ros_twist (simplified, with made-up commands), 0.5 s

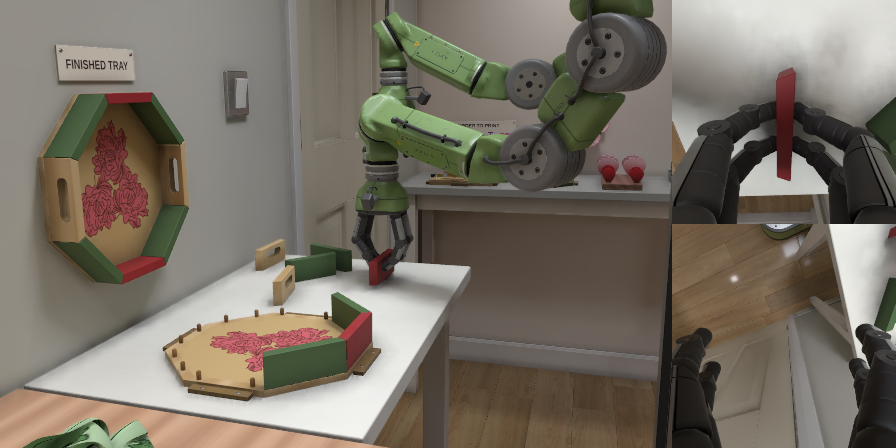R 474 -223 202, 0 0 -100, 34 94 0, 126, tips 18 -74 147, 18 74 147, -18 74 147, -18 -74 147. L 420 54 38, 0 0 -100, 100 -6 0, 7, tips 19 12 146, 18 -11 146, -18 -11 146, -18 12 146. Base. Camera 77 1211 351, 34 -92 -20, -94 -35 -2

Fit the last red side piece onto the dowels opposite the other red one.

right_twist: {linear: {x: 0.000, y: 0.000, z: 0.000}, angular: {x: 0.00, y: 0.00, z: 0.00}}
right_gripper: {position: 0.126}
right_thumb: {thumb_x: 0.000, thumb_y: 0.000, thumb_z: 0.000}
right_index: {index_x: 0.000, index_y: 0.000, index_z: 0.000}
right_middle: {middle_x: 0.000, middle_y: 0.000, middle_z: 0.000}
right_ring: {ring_x: 0.000, ring_y: 0.000, ring_z: 0.000}
left_twist: {linear: {x: 0.059, y: 0.118, z: 0.105}, angular: {x: 0.00, y: 0.00, z: 0.02}}
left_gripper: {position: 0.000}
left_thumb: {thumb_x: 0.000, thumb_y: 0.000, thumb_z: 0.000}
left_index: {index_x: 0.000, index_y: 0.000, index_z: 0.000}
left_middle: {middle_x: 0.000, middle_y: 0.000, middle_z: 0.000}
left_ring: {ring_x: 0.000, ring_y: 0.000, ring_z: 0.000}
cmd_vel: {linear: {x: 0.000, y: 0.000}, angular: {z: 0.000}}
